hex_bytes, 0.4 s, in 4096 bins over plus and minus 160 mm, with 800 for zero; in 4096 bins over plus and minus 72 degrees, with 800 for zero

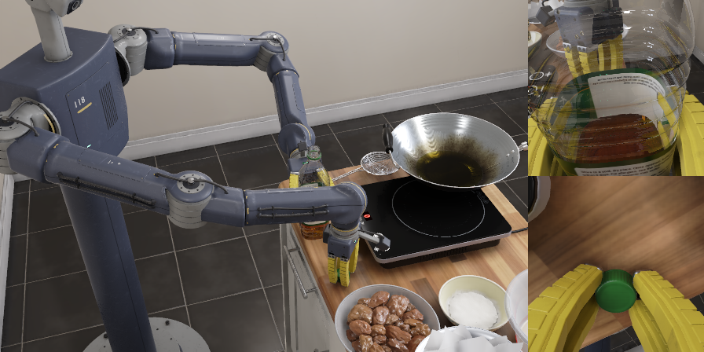R 136 1186 1102, 0 100 0, -41 0 -91, 25. L 79 1096 1256, 16 24 -96, -99 0 -17, 72. Camera 2097, -3 62 79, 100 5 0

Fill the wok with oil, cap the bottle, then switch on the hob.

7FF7FC6DB8007FC7D6FFF8008008008008008006D6
